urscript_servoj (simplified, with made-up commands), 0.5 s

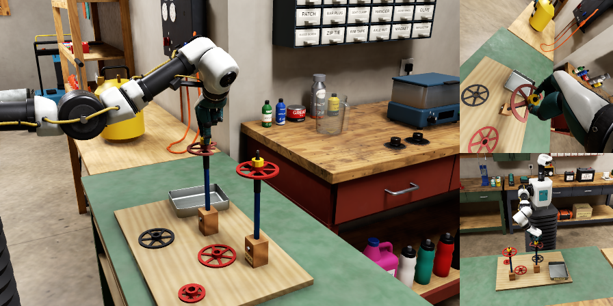R joints 80 11 40 41 -107 -67, 655 -240 302, 1 0 -100, 31 95 0, 12, tips 16 28 124, 15 65 126, 6 45 63, -10 43 55, -22 42 51. Torso joints 332. Base. Camera 129 -1136 650, 52 78 -35, 83 -56 -1
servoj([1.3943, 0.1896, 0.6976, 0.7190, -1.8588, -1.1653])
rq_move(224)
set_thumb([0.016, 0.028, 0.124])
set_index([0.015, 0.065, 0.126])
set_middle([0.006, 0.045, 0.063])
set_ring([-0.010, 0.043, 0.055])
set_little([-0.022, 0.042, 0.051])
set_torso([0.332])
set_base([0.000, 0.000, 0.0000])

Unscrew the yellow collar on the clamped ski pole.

servoj([1.2732, 0.1939, 0.9560, 0.6946, -1.8494, -0.8939])
rq_move(203)
set_thumb([0.016, 0.022, 0.124])
set_index([0.015, 0.071, 0.126])
set_middle([0.006, 0.044, 0.064])
set_ring([-0.011, 0.042, 0.057])
set_little([-0.021, 0.041, 0.052])
